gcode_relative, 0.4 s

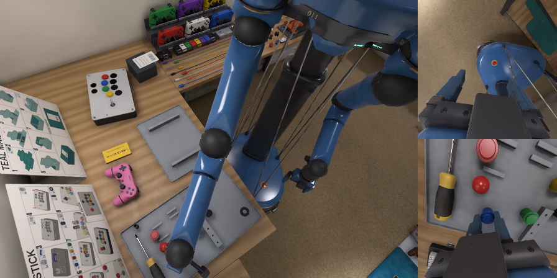R 699 -113 824, 0 -1 -100, -100 -7 0, 30. L 180 216 675, 0 0 -100, 0 -100 0, 94. Base. Camera 709 -83 1734, -45 -15 -88, -45 89 8

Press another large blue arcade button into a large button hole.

T1 G91 G1 X0.1 Y-0.3 Z0.4 A0.0 B0.0 C0.5 S14.6
